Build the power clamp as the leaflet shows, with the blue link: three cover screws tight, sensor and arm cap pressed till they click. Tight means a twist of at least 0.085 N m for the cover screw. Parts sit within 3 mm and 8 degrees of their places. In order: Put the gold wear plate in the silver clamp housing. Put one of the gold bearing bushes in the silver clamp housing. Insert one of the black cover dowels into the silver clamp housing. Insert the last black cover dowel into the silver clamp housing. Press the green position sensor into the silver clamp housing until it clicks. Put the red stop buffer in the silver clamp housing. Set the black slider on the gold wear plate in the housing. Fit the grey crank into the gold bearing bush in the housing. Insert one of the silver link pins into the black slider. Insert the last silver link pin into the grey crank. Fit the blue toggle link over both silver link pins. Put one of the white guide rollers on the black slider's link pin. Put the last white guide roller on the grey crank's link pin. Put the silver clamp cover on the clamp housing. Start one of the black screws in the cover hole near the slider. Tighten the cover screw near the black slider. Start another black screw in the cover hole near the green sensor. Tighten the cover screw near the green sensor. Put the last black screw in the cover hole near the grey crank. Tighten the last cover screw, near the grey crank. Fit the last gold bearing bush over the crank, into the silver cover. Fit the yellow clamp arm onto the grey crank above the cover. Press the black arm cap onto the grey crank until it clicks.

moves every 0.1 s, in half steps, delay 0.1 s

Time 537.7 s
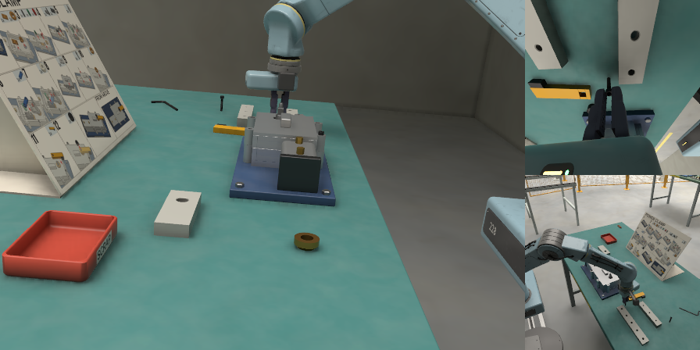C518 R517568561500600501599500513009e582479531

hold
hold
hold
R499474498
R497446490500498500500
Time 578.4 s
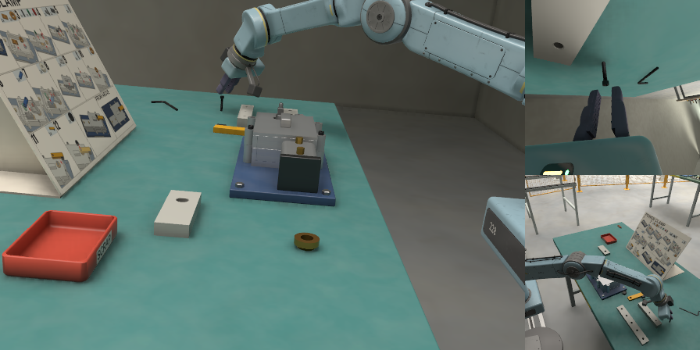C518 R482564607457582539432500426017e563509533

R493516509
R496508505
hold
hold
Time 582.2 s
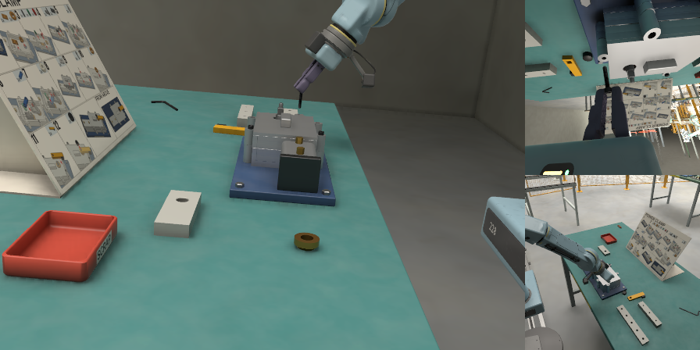C518 R523547530444582493514501401009e613453521

R500502500496496500500
R501504502495496499500
R501506502496498500500
R500508500
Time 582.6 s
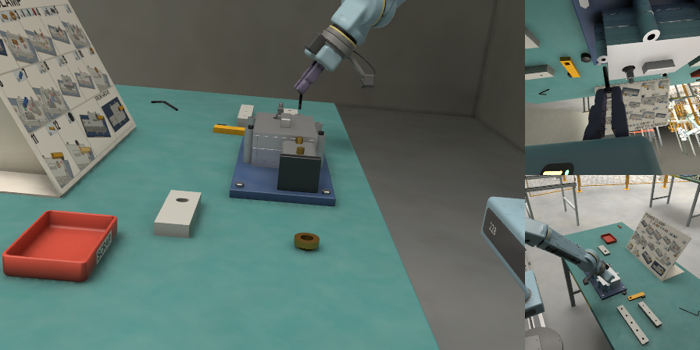C518 R523547530444582490516499401009e614454524

R500510500
R499510498
R500508500
R500506500
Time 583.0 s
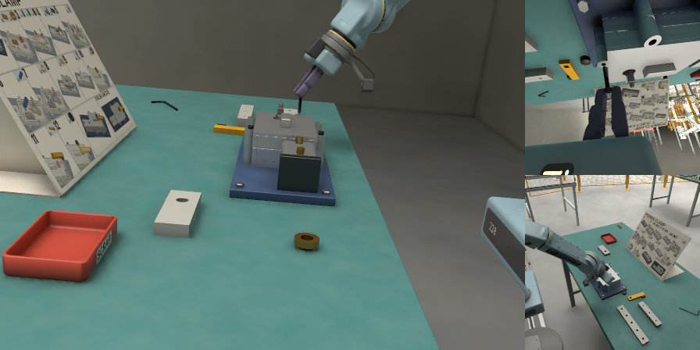C518 R523549530443582489516498401009e614456526

R500506500
R500508500
R500510500
R500510500
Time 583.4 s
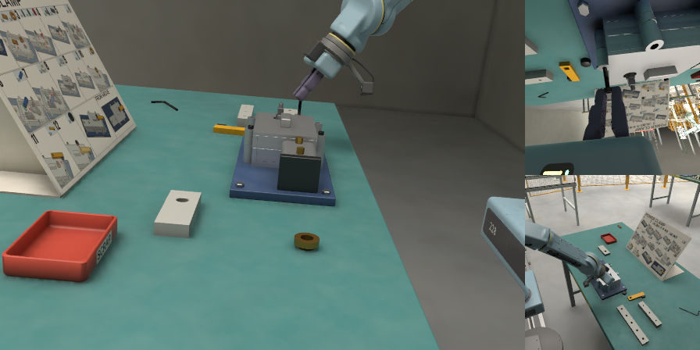C518 R523551530444582489516498401009e613456526

R500510500
R500512500
R500512500
R500512500
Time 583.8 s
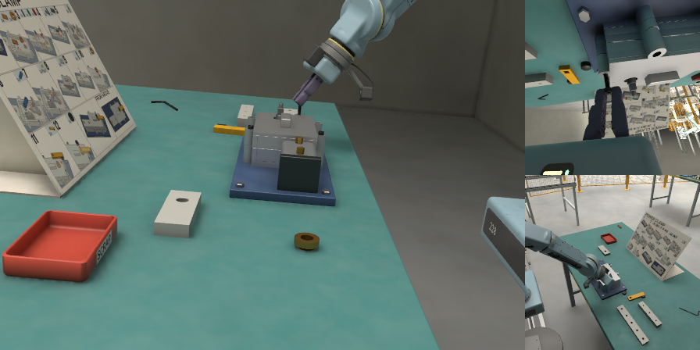C518 R523553530444582489516498401009e612458528

R500512500
R500512500
R500510500
R500510500
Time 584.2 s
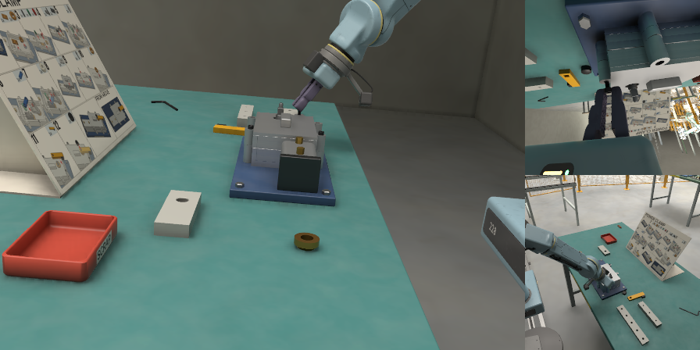C518 R523556530444582489516498401009e611459529

hold
hold
hold
R500500500500500500515
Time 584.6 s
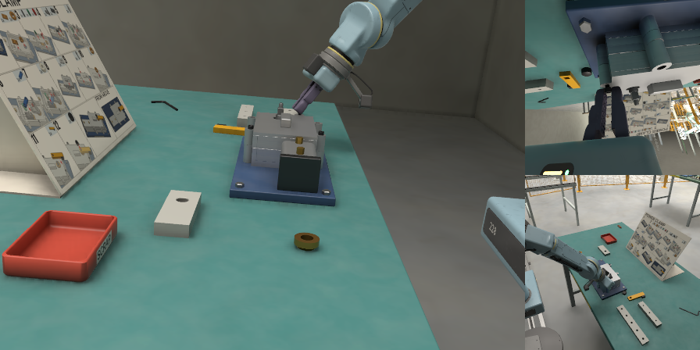C518 R523557530444582489516498401008e611459530

R500500500500500500505
hold
hold
R500494500501494497500
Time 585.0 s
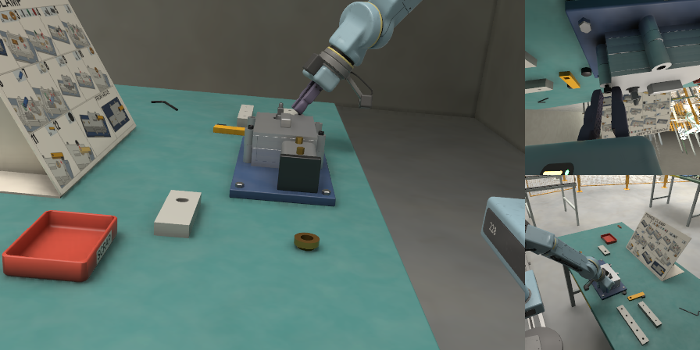C518 R523557530444582489516498401014e611459530

R501482497501486495500
R502476496504468491500
R507486496507444484500
R507498500509428480500
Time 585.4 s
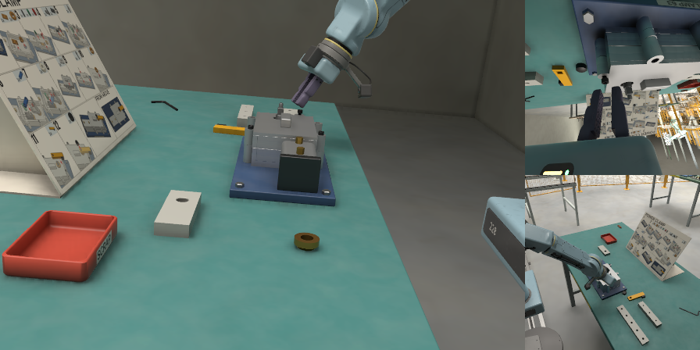C518 R523553529449584483528498404014e611459529

R507500500514420480500
R507500500517420481500
R507502500520418483500
R508502505522420487500
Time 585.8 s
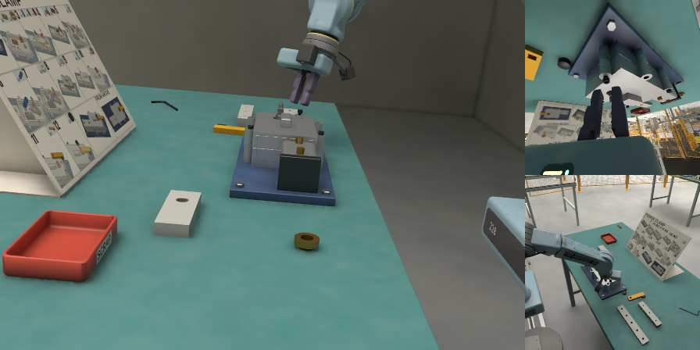C518 R525553530480593470580499441014e606464533

R506500506523420491500
R504502507525420495500
R504502507525420499500
R502500508524424502500
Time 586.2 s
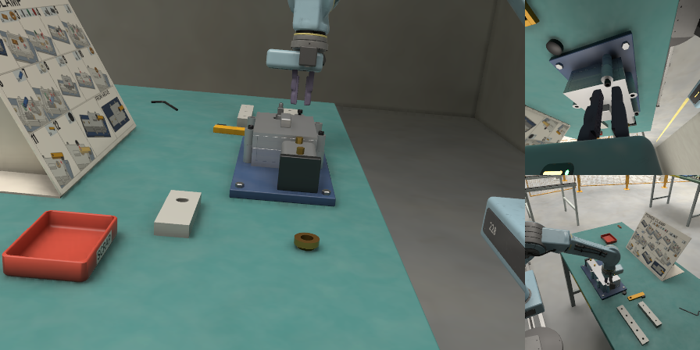C518 R526553531500598482600499497014e599467532

R500502507522428506500e497496495
R499502505517438506503
R500502504513454506500
R498502501508472505500
